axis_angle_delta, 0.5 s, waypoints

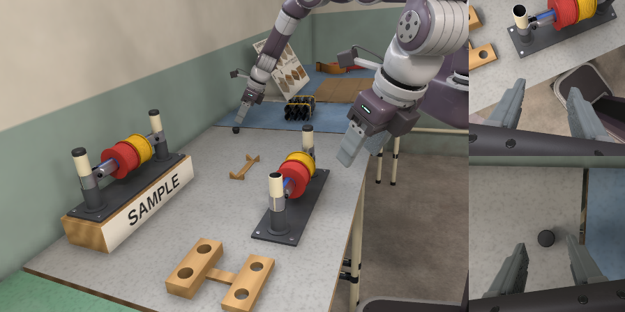R 623 -382 62, 50 2 -87, 3 -100 0, 52. L 275 275 215, 31 -33 -89, -73 -69 0, 56. Base. Camera 341 853 476, 23 -88 -41, -97 -21 -10

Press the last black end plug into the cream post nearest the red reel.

right position: 1.6 0.2 -4.1; rotation: 0.13 -0.99 -0.01 0.7
left position: 0.0 0.0 0.0; rotation: -0.90 -0.42 0.09 0.1
base: 0.0 0.0 0.0
